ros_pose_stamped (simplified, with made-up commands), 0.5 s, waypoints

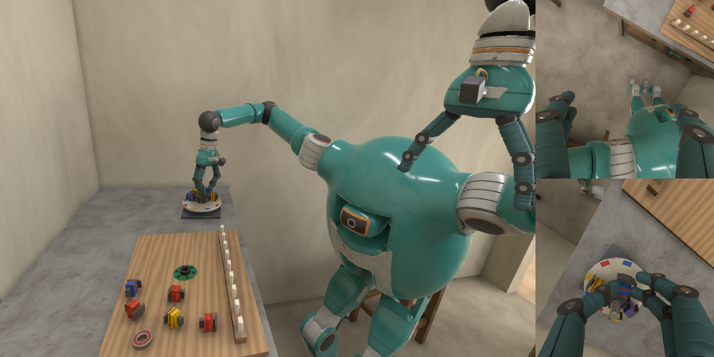R 360 -479 916, 3 0 -100, 96 27 3, 15, tips 0 -14 145, 12 23 147, -12 13 147. L 301 219 1180, 0 0 -100, 0 -100 0, 126, tips 0 75 145, 12 -74 147, -12 -74 147. Base. Camera 736 333 1286, -59 -73 -34, -80 60 8
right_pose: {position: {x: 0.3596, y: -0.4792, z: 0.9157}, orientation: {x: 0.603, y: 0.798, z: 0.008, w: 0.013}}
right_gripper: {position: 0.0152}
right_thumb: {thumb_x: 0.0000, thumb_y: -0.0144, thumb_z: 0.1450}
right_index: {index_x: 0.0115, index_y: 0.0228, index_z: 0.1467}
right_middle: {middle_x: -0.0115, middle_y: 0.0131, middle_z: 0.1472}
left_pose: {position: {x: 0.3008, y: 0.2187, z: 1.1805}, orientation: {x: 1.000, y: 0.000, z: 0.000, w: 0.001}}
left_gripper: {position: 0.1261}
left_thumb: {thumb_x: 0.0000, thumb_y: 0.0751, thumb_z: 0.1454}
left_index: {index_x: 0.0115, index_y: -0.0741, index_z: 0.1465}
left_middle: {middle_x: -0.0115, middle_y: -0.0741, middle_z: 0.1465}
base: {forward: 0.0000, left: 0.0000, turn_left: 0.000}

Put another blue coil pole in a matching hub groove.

right_pose: {position: {x: 0.3600, y: -0.4793, z: 0.8917}, orientation: {x: 0.593, y: 0.805, z: 0.014, w: 0.028}}
right_gripper: {position: 0.0008}
right_thumb: {thumb_x: 0.0000, thumb_y: -0.0054, thumb_z: 0.1412}
right_index: {index_x: 0.0115, index_y: 0.0226, index_z: 0.1467}
right_middle: {middle_x: -0.0115, middle_y: -0.0011, middle_z: 0.1411}
base: {forward: 0.0000, left: -0.0001, turn_left: 0.000}
